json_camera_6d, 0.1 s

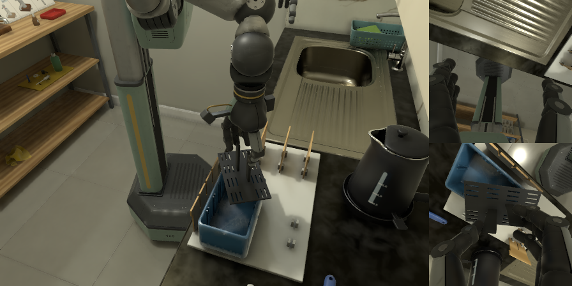R 67 17 693, 1 74 67, -37 -62 69, 57, tips 0 -35 145, 23 27 146, 0 39 147, -23 27 146. L 253 -447 1043, 0 75 66, -7 66 -75, 126, tips 0 76 145, 23 -74 147, 0 -74 147, -23 -74 147. Base. Camera 693, -1 -75 -66
{"right": {"position": [0.067, 0.017, 0.693], "rotation": [-0.929, 0.254, -0.271, -0.371, -0.625, 0.687], "gripper": 0.057, "thumb": [0.000, -0.035, 0.145], "index": [0.023, 0.027, 0.146], "middle": [0.000, 0.039, 0.147], "ring": [-0.023, 0.027, 0.146]}, "left": {"position": [0.253, -0.447, 1.043], "rotation": [0.997, 0.044, -0.058, -0.072, 0.657, -0.750], "gripper": 0.126, "thumb": [0.000, 0.076, 0.145], "index": [0.023, -0.074, 0.147], "middle": [0.000, -0.074, 0.147], "ring": [-0.023, -0.074, 0.147]}, "base": [0.000, 0.000, 0.000]}

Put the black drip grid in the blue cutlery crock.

{"right": {"position": [0.055, 0.036, 0.675], "rotation": [-0.997, 0.051, -0.054, -0.075, -0.668, 0.741], "gripper": 0.042, "thumb": [0.000, -0.025, 0.143], "index": [0.023, 0.027, 0.146], "middle": [0.000, 0.024, 0.145], "ring": [-0.023, 0.027, 0.146]}, "left": {"position": [0.253, -0.446, 1.043], "rotation": [0.997, 0.044, -0.058, -0.073, 0.658, -0.749], "gripper": 0.126, "thumb": [0.000, 0.076, 0.145], "index": [0.023, -0.074, 0.147], "middle": [0.000, -0.074, 0.147], "ring": [-0.023, -0.074, 0.147]}, "base": [0.000, 0.000, 0.000]}
